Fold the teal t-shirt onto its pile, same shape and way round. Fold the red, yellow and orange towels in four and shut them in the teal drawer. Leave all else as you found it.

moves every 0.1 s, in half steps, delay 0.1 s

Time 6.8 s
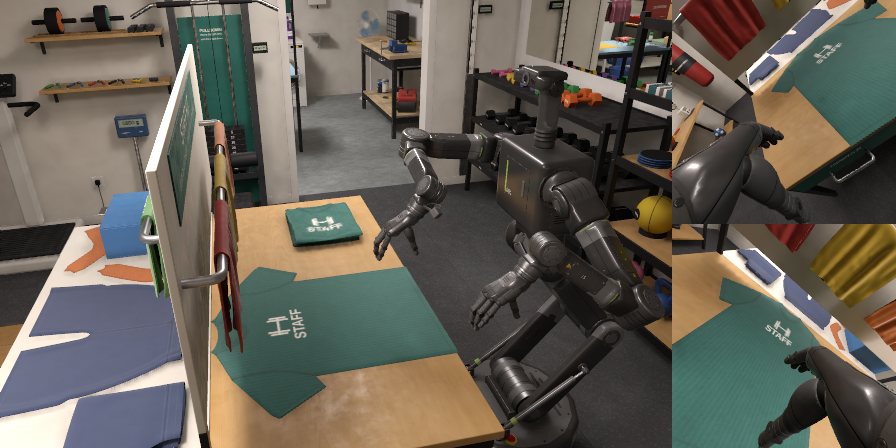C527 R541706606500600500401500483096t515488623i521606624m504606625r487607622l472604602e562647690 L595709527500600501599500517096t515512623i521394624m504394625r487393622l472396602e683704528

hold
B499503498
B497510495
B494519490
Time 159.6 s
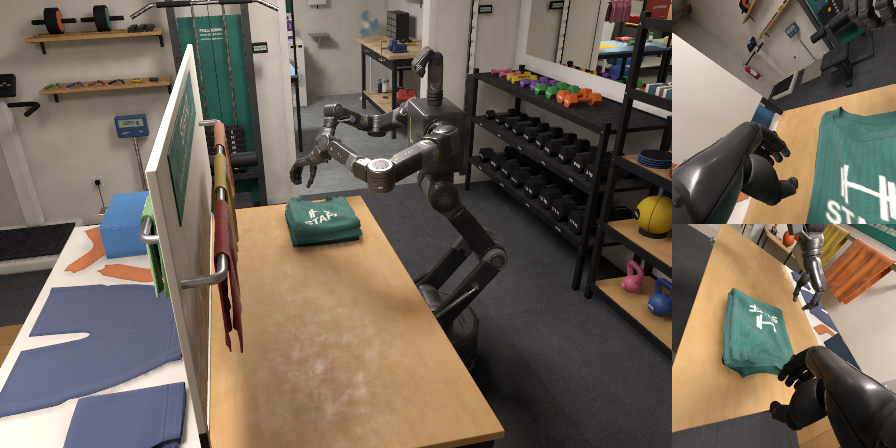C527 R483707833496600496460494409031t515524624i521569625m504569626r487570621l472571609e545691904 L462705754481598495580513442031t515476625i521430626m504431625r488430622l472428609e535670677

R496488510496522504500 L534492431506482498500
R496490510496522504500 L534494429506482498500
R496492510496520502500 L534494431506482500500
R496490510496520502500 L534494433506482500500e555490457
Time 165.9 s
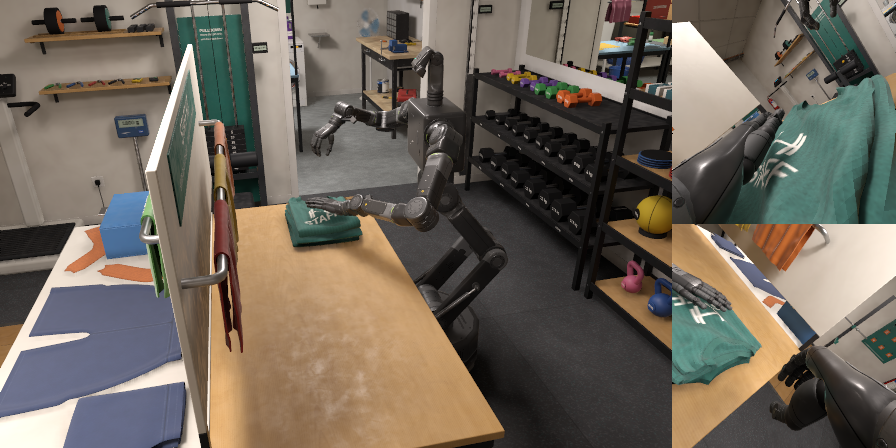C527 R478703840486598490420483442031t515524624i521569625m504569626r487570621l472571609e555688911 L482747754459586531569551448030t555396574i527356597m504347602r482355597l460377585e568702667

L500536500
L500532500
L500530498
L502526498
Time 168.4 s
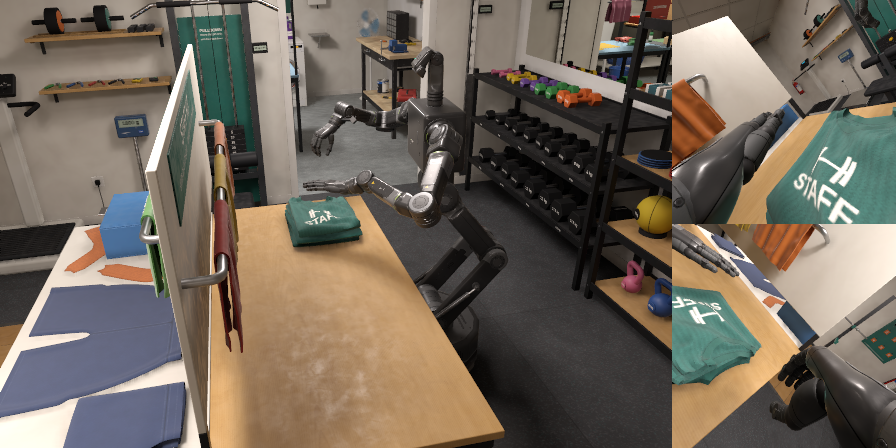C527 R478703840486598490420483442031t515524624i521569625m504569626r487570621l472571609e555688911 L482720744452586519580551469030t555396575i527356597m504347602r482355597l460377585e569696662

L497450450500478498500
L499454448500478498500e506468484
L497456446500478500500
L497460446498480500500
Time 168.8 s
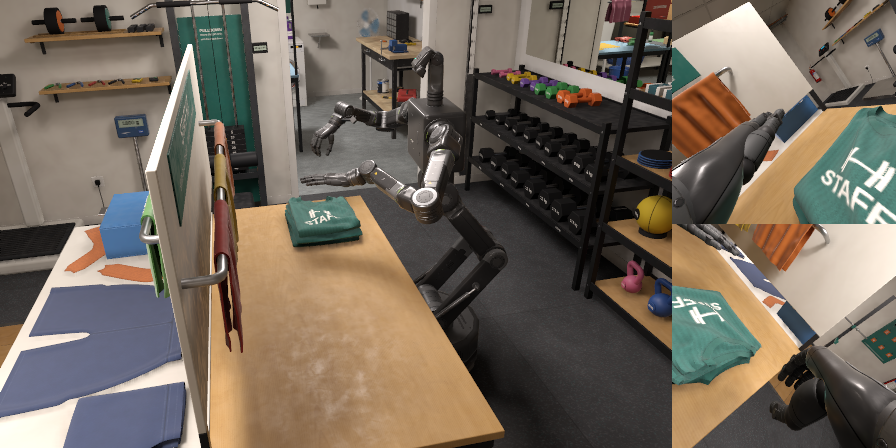C527 R478703840486598490420482442031t515524624i521569625m504569626r487570621l472571609e555688911 L481710733451586511585550483030t555396575i527356597m504347602r482355597l460377585e571690659

L497462446498482500500
L497466448500484500500
L499470452500484500500
L499474454500484498500
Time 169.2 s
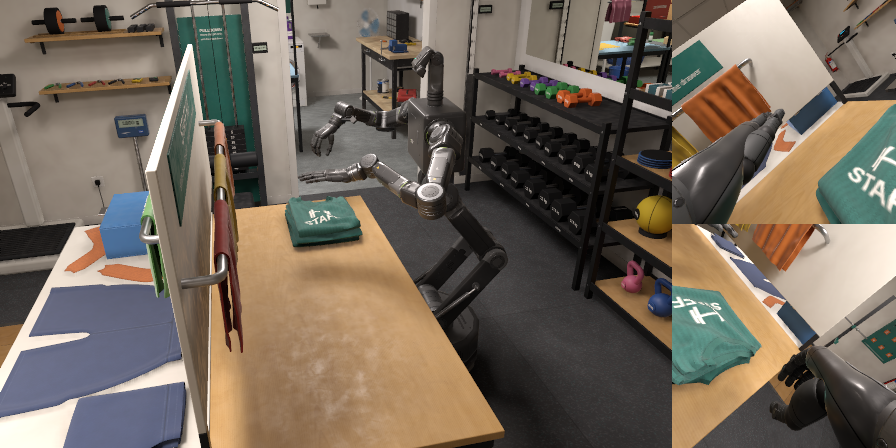C527 R478703840486598490420483442031t515524624i521569625m504569626r487570621l472571609e556688911 L481703722450586504586550494030t555396575i527356597m504347602r482355597l460377585e573685656

L497478458500486498500
L497482464500490500500
L499488476
L500494492500498500500
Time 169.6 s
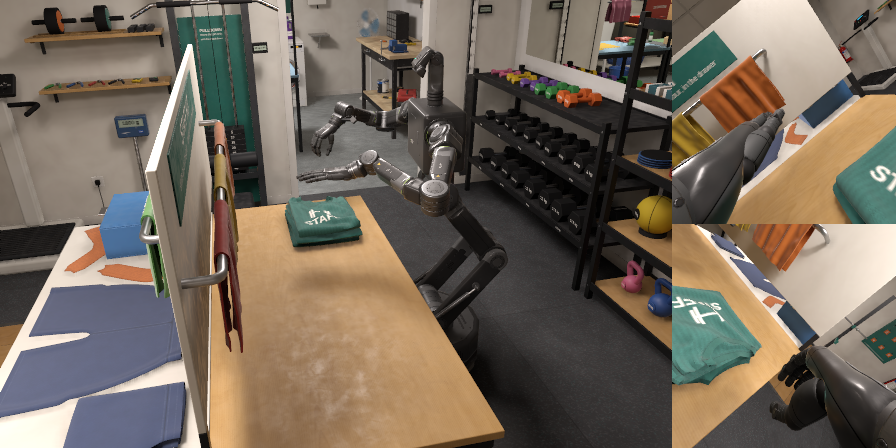C527 R478703840486598490420483442031t515524624i521569625m504569626r487570621l472571609e556688911 L480698713450587500587550501030t555396575i527356597m504347602r482355597l460377585e576681654

hold
hold
L500500500
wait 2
Lt511508504i499505505m500502502r500500501
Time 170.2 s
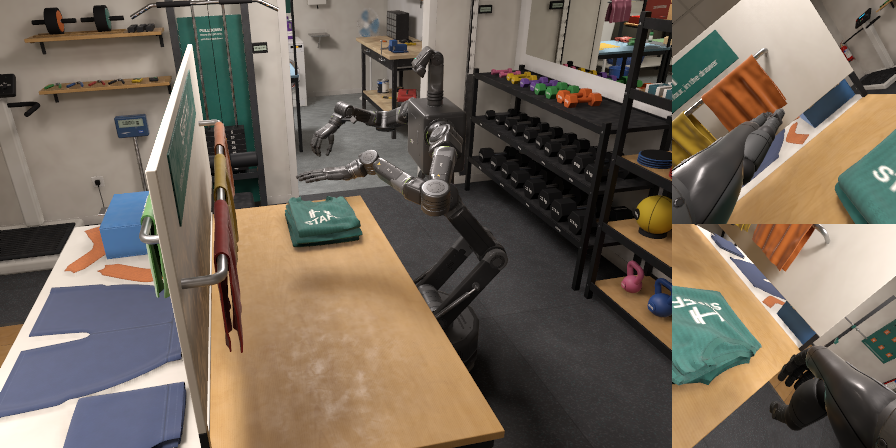C527 R478703840486598490420483442031t515524624i521569625m504569626r487570621l472571609e556688911 L480698713450587499587550502030t555396575i527356597m504347602r482355597l460377585e576681653

Lt523533520i497516515m500513511r501506506l501502502
Lt514563538i496525521m500530519r503515514l504506507
Lt480586545i495531521m499533518r504527519l507510511
Lt442587531m500532512r504525516l510515514
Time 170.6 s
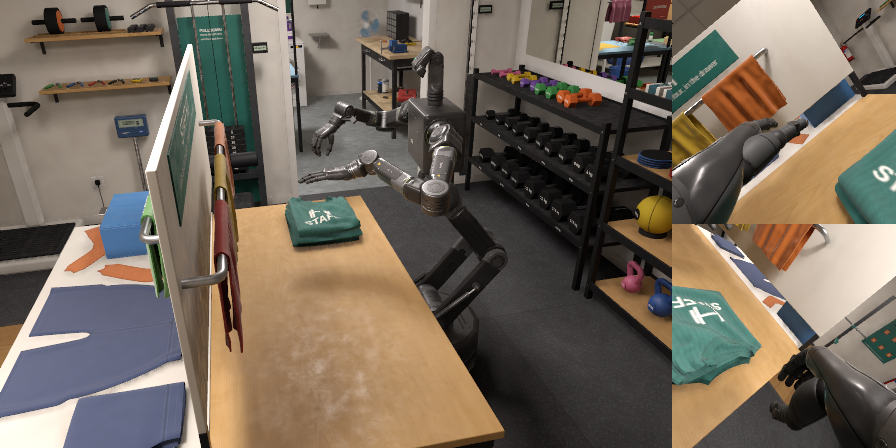C527 R478703840486598490420483442031t515524624i521569625m504569626r487570621l472571609e556688911 L480698713450587499587550502052t576438602i524375614m504367617r484365607l462380589e576681653

Lt446557513i498514507m500520505l507510509
Lt466531499r502513505
Lt488511497l502504503
Lt495505498
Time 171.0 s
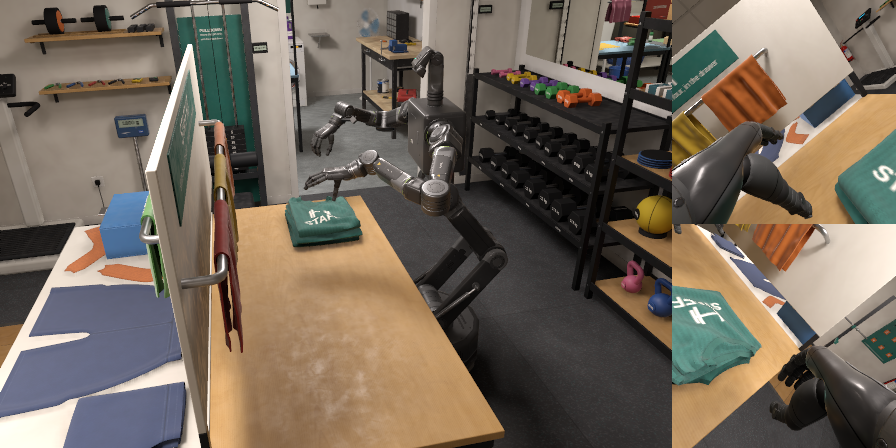C527 R478703840486598490420483442031t515524624i521569625m504569626r487570621l472571609e556688911 L480698713450587499587550502096t519510624i521394624m504393625r487389621l470394601e576681653

B500503500
B500507501
Lt499500500 B501512501
B501517502
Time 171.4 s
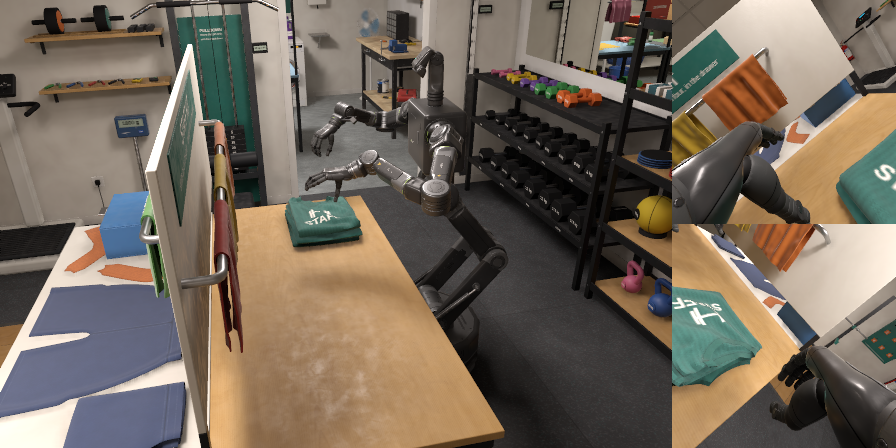C527 R478703838486598489421482442031t515524624i521569625m504569626r487570621l472571609e556688909 L481698711450587499587550502096t516512623i521395625m504393625r488393621l472396602e577681652

B501522502
B501526503
B502531503
B502535504
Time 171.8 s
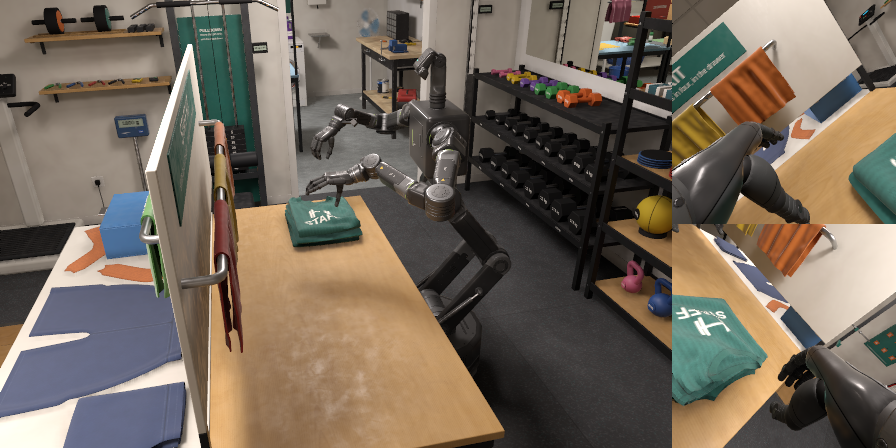C527 R479703827486598489421482441031t515524624i521569625m504569626r487570621l472571609e555688900 L482698700450587499587550502096t515512623i521395625m504393625r488393621l472396602e578681643

B502539504
B502543505
B503548505
B503551506
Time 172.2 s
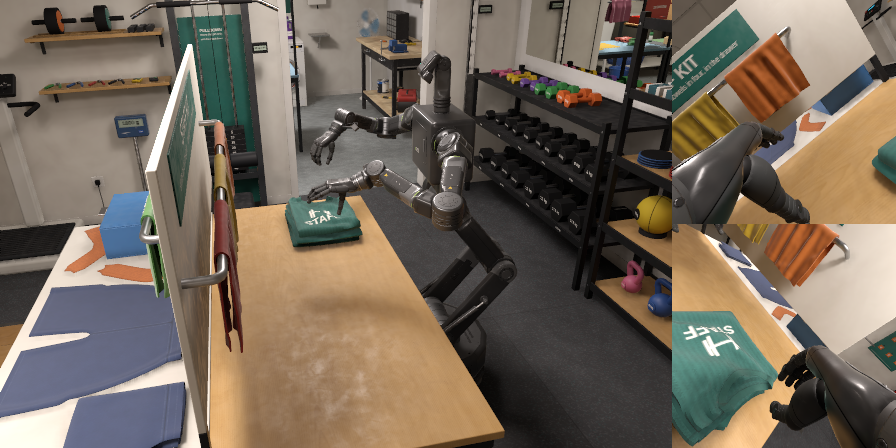C527 R479703807486598489422482440031t515524624i521569625m504569626r487570621l472571609e555688882 L484698680450587498587550504096t515512623i521395625m504393625r488393621l472396602e581681626

B503553506
B503557506
B503560506
B503562507
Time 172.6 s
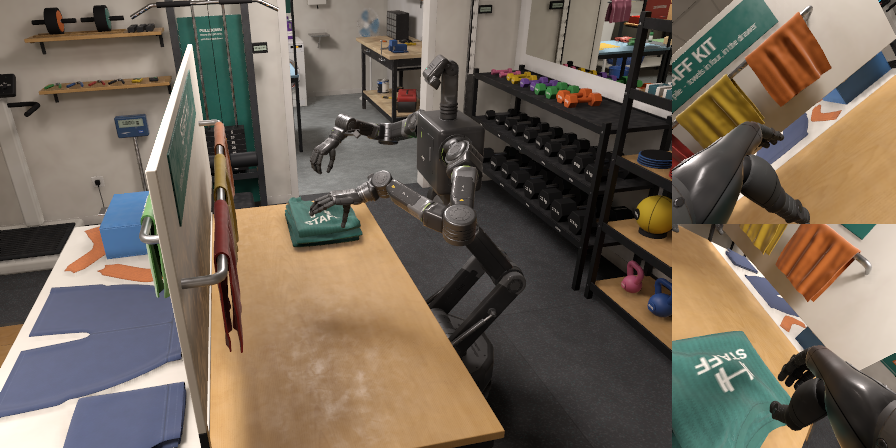C527 R481703781486598489423482439031t515524624i521569625m504569626r487570621l472571609e555688858 L488698654450587497587550505096t515512623i521395625m504393625r488393621l472396602e586681602

B503564507
B503566507
B504568507
B504569508
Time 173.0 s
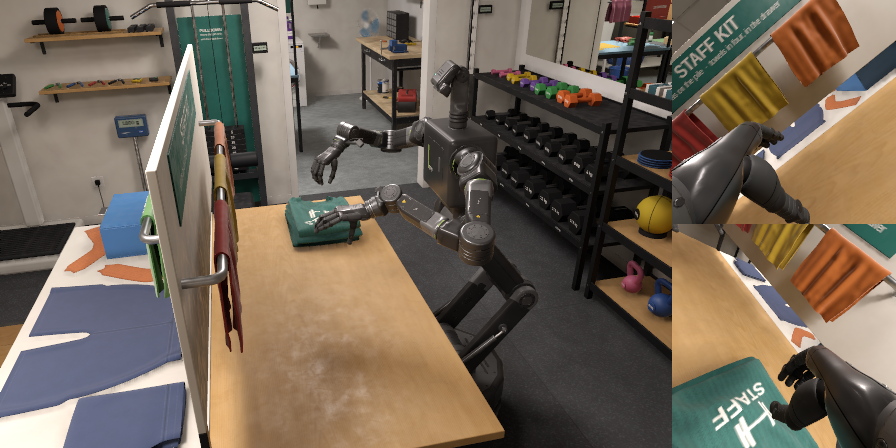C527 R483703750487598489424482437031t515524624i521569625m504569626r487570621l472571609e556688829 L493698623451587496587550507096t515512623i521395625m504393625r488393621l472396602e592681573

B503569508
B503569507
B504570507
B504569507
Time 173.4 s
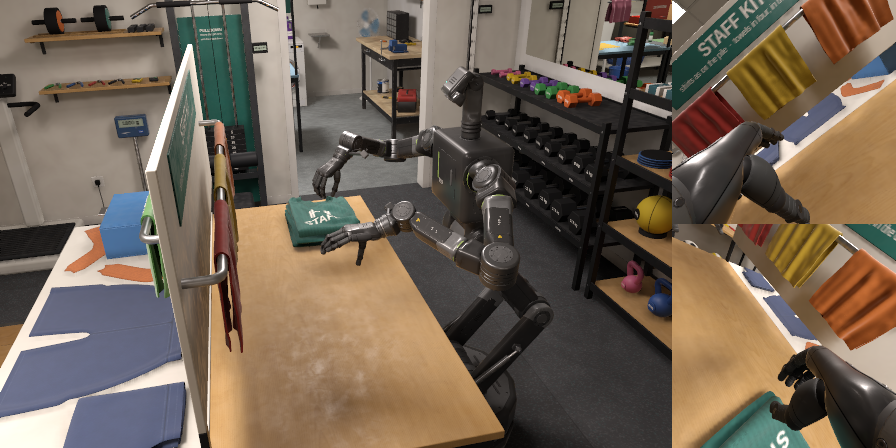C527 R486703716487598489426483435031t515524624i521569625m504569626r487570621l472571609e557688797 L499698590451587495586550509096t515512623i521395625m504393625r488393621l472396602e599681542

B503569508
B503568508
B503566507
B504565507
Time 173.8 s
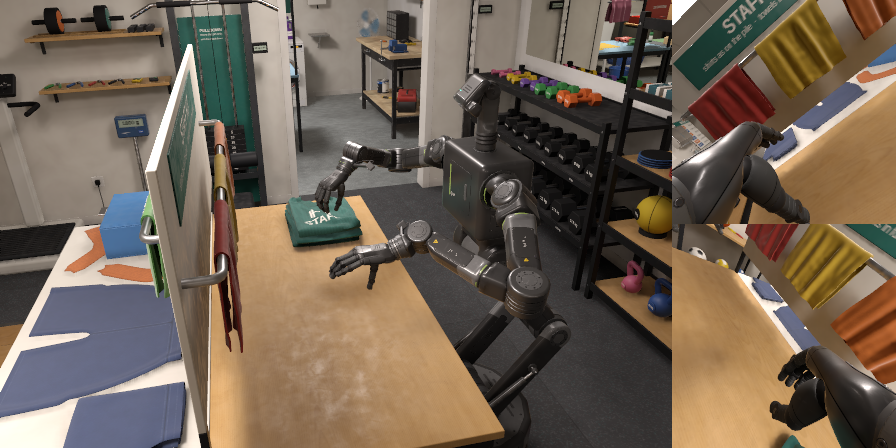C527 R490703683487598488427483434031t515524624i521569625m504569626r487570621l472571609e559688766 L506698557451587494586550511096t515512623i521395625m504393625r488393621l472396602e607681512

B503562507
B503560506
B503557506
B503554506
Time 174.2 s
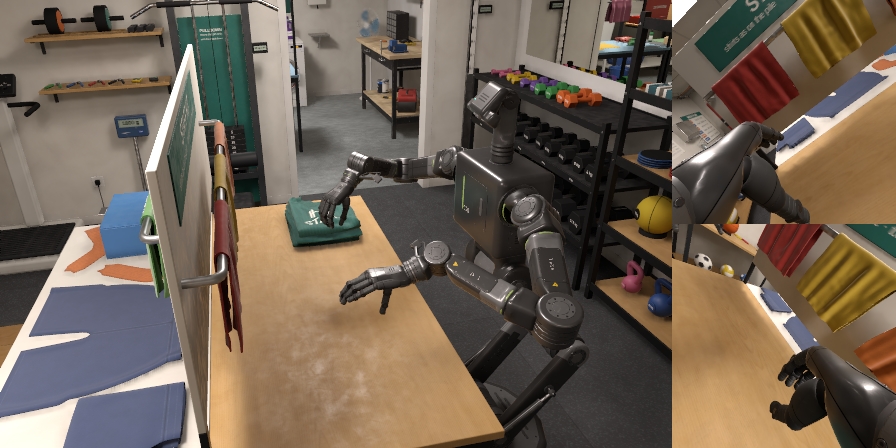C527 R494703654487598488429483432031t515524624i521569625m504569626r487570621l472571609e561688737 L513698528451587493586550513096t515512623i521395625m504393625r488393621l472396602e615681485

B503552506
B503549505
B502545505
B502541504
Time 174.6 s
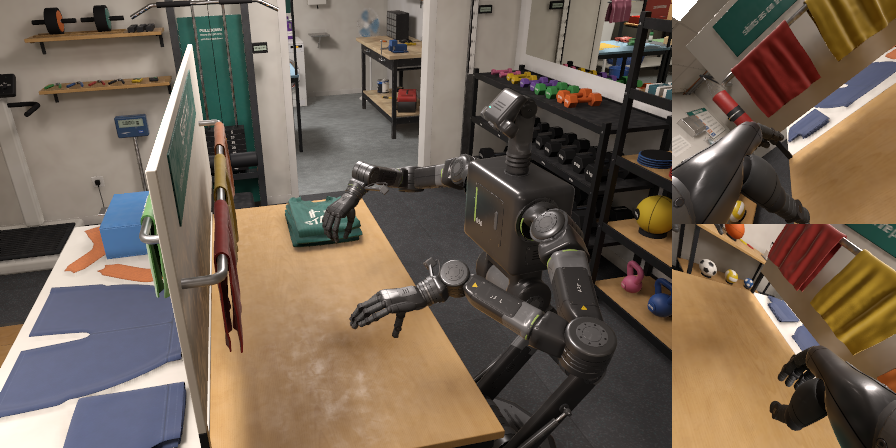C527 R498703629488598488430483431031t515524624i521569625m504569626r487570621l472571609e564688714 L518698504451587492586550514096t515512623i521395625m504393625r488393621l472396602e621681462

B502536504
B502531503
B501527503
B501523502
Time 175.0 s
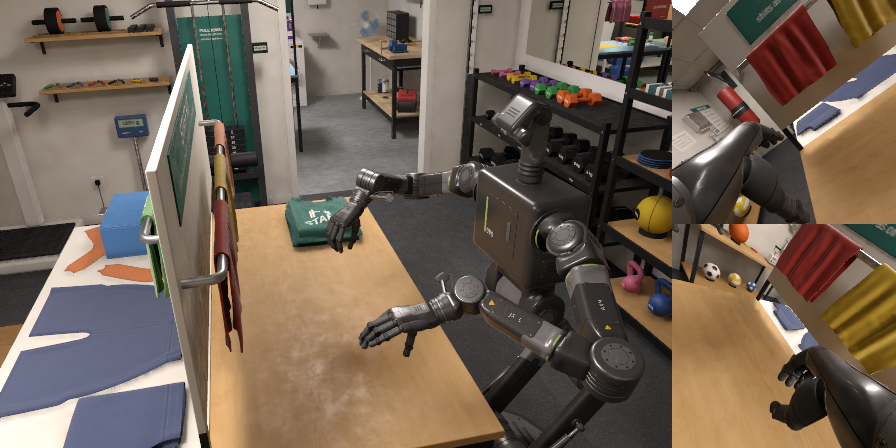C527 R501703613488598488431483430031t515524624i521569625m504569626r487570621l472571609e566688697 L523698488451587492585550515096t515512623i521395625m504393625r488393621l472396602e627681446

B501518502
B501513502
B501508501
hold
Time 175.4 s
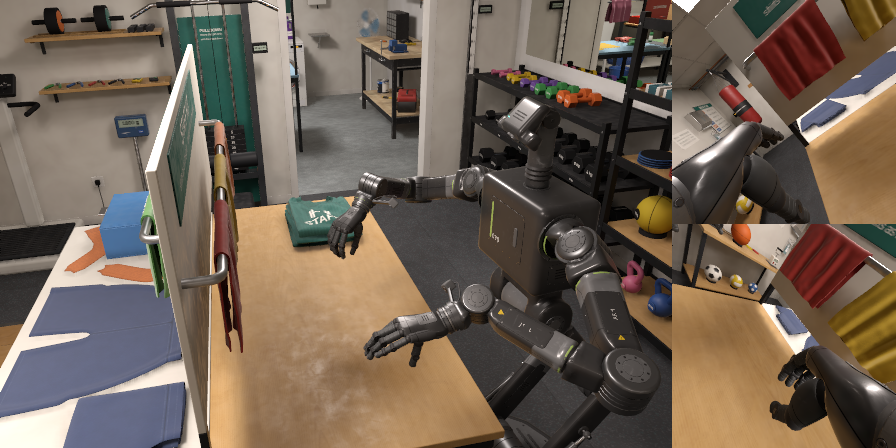C527 R502703605488598488431483430031t515524624i521569625m504569626r487570621l472571609e567688688 L525698480451587491585550516096t515512623i521395625m504393625r488393621l472396602e629681438

hold
hold
hold
hold
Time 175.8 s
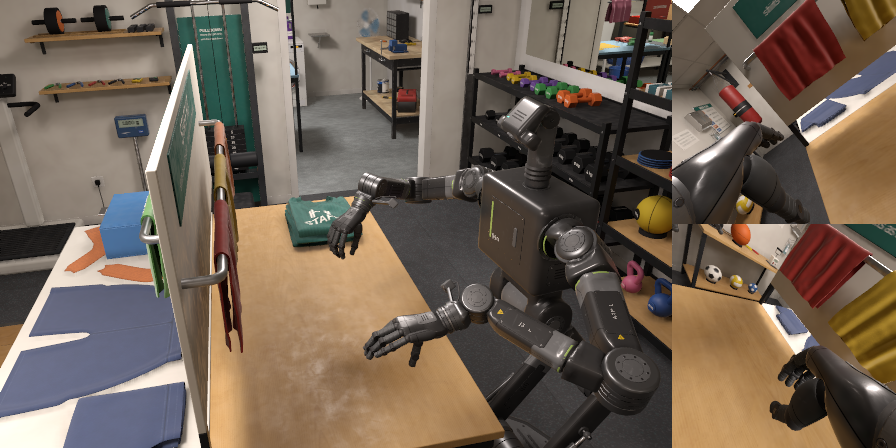C527 R502703605488598487431483430031t515524624i521569625m504569626r487570621l472571609e567688687 L525698480451587491585550516096t515512623i521395625m504393625r488393621l472396602e629681437

hold
hold
hold
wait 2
E501497
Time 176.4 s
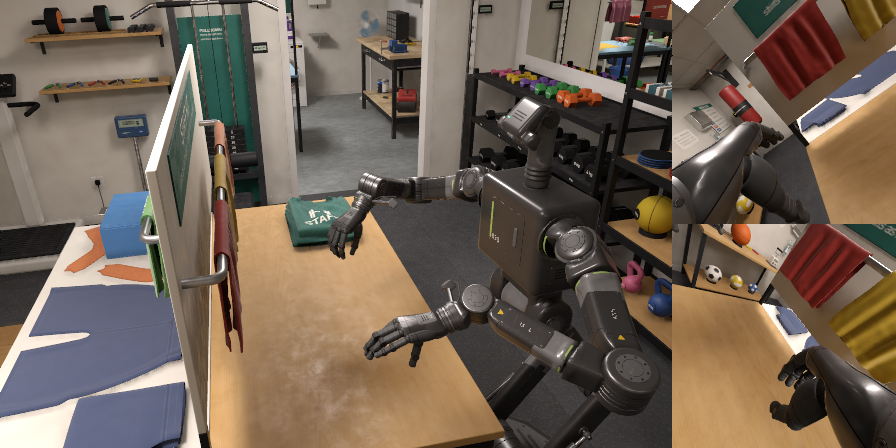C527 R502703605488598487431483430031t515524624i521569625m504569626r487570621l472571609e567688687 L525698480451587491585550516096t515512623i521395625m504393625r488393621l472396602e629681437

E507479
E517449
E527419
E532403
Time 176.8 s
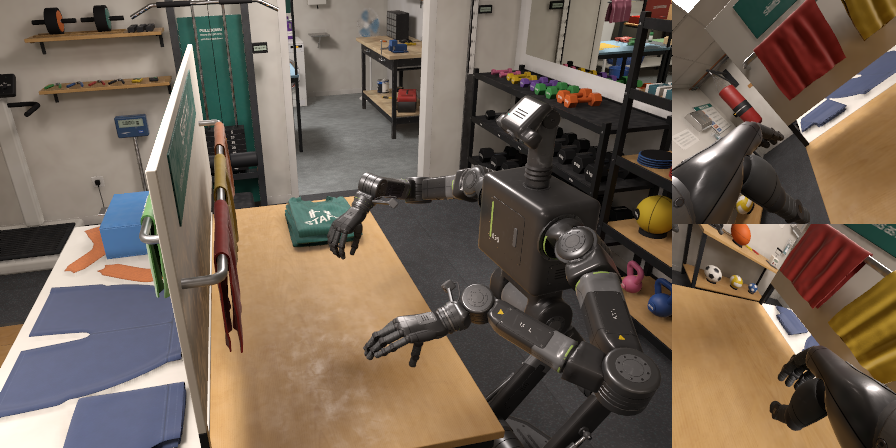C527 R502703605488598487431483430031t515524624i521569625m504569626r487570621l472571609e567688687 L525698480451587491585550516096t515512623i521395625m504393625r488393621l472396602e629681437

E531408
E522432
hold
hold
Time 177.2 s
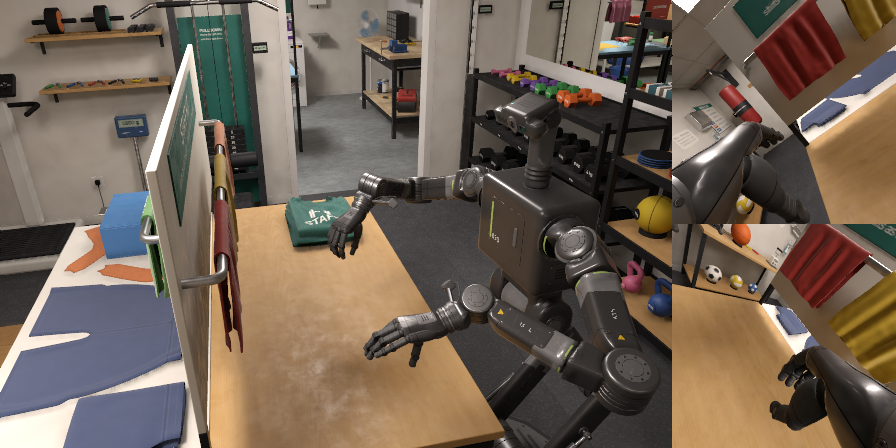C527 R502703605488598487431483430031t515524624i521569625m504569626r487570621l472571609e567688687 L525698480451587491585550516096t515512623i521395625m504393625r488393621l472396602e629681437

hold
hold
hold
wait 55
R501482492499504502500t500495500i500506500m500506499r500506500l501506500 L496484501t500489502i500506501m500506500r500506500l500504502
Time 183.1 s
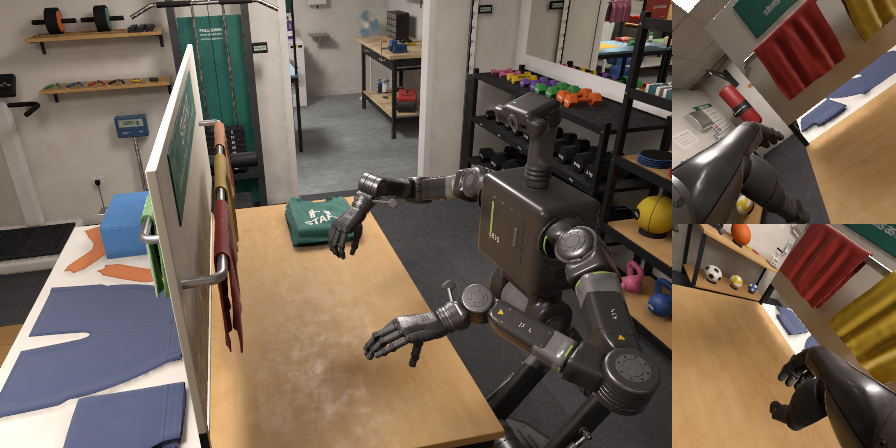C527 R502703605488598487431483430031t515524624i521569625m504569626r487570621l472571609e567688687 L525698480451587491585550516096t515512623i521395625m504393625r488393621l472396602e629681437

R499464483496506505500t500493500i500507500m500508499r500508500l501508500 L489470503499500502500t500483502i500511501m500512500r500512500l500508504
R497452476496508507500 L484460503t500484501i500511500m500512500r500512500l500508504
R495448475496508507500i500503500m500503500r500503500 L484458503499500502500t500489500m500512500r500512500
R495444471495510509500 L482452503499498504500t500490499i500507499m500512500r500512500l500505503
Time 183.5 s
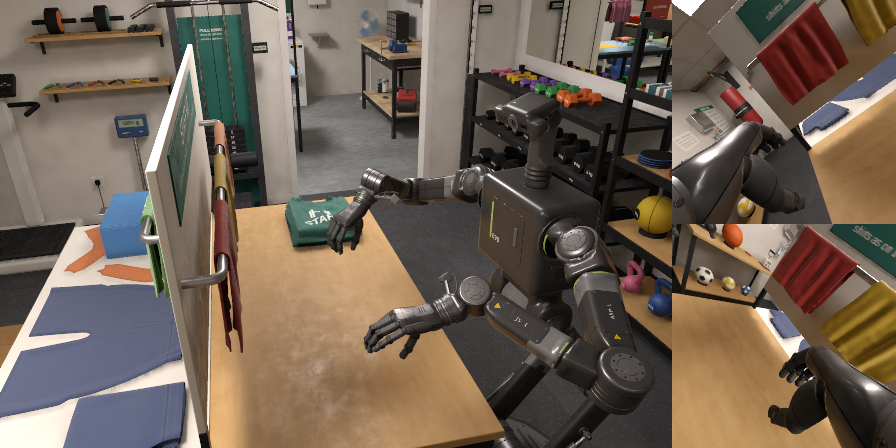C527 R502696601484598486428478434044t515518624i521576625m504577625r487577622l473579609e564688685 L522692481450586491585550516075t515496625i521408626m504405625r488405622l472403606e626680437

R493440468493510508500 L478448503t500488500i500511500m500512500r500512500l501509503
R492436466493512508500 L476446503501500504500t500494500i500513500m500512500r500512500
R490432465493512510500 L474444502501500504500t500496500i500510500m500505500r500505500l500510501
R487430462493512510500 L472442502499498504500t500498500m500505500r500505500l499507499
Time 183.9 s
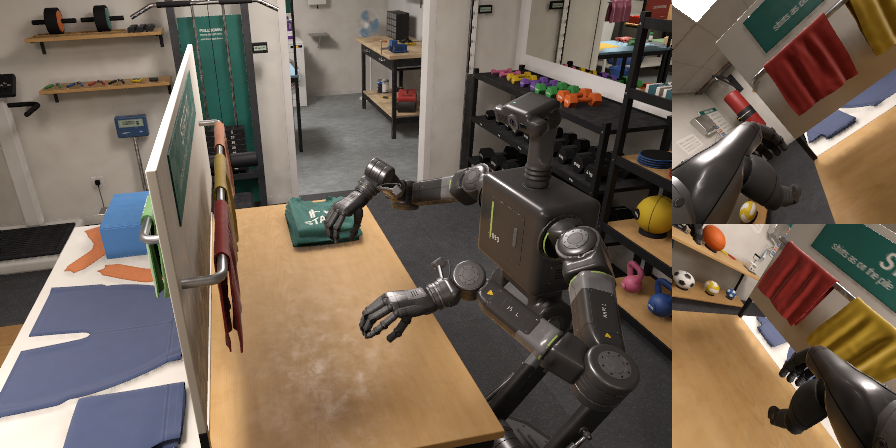C527 R500683595477596483425471441045t515517624i521577625m504577625r487577622l473579609e555689678 L518682481448585491583553516051t515486624i521420625m504420625r488419622l473415610e619679438

R484428457492514512500 L470436503499498504500t500496500i500501500m500501500
R482428457492514512500 L468436502498500506500t501484498i500507499m500504499e455478511
R481428456492514512500 L468436502498500506500t500499500i500501500m500501500e456476511
R479428453492516512500 L465434504498498506500e451476516
